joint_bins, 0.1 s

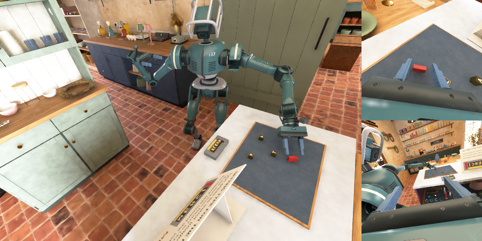R joints 7 49 49 122 -39 89 -25, 277 -296 1145, 22 97 -7, 97 -23 -4, 110. L joints 68 66 -78 69 -119 28 28, 648 539 865, 80 15 -58, 17 -99 -2, 50. Torso joints 314. Base. Camera 1257 253 1516, -71 -31 -64, -31 94 -11

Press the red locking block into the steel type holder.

128 128 128 128 128 128 128 255 128 126 124 125 125 125 132 116 128 128 128 128
